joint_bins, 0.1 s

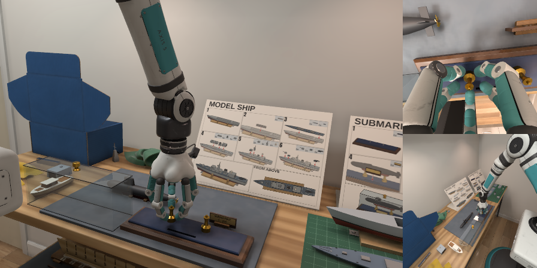R joints 15 37 117 0 25 131, 500 -120 60, 0 0 -100, -83 -55 0, 36, tips 0 -26 147, 24 -8 146, 15 21 147, -15 21 147, -25 -8 147. Torso joints 757. Camera -43 -455 421, 87 43 -26, 45 -89 5

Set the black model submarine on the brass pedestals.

128 120 130 128 134 128 57 128 128 128 128 128 128 128 128 128 128 128 128 128 128 128 128
